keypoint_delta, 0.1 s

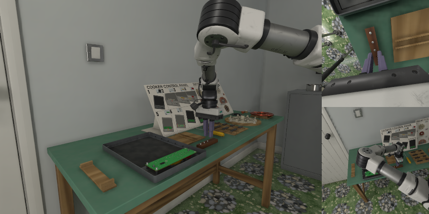R 208 248 766, 0 100 0, -67 0 74, 14. Base. Camera 299, 0 16 99, 100 2 0

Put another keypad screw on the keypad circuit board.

R500506500500500500500500500 B500500500
